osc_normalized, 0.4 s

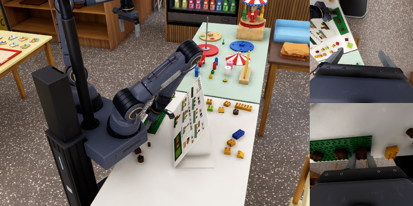R 271 -90 32, -16 37 -91, -92 -40 0, 31. L 416 162 457, 0 0 -100, 0 100 0, 110. Base. Camera -621 -1061 1118, 57 58 -58, 69 -72 -5

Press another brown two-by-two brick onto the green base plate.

[-0.003, 0.002, 0.003, 0.000, 0.000, 0.000, 0.62, 0.000, 0.000, 0.000, 0.000, 0.000, 0.000, -1.00, 0.000, 0.000, 0.000]
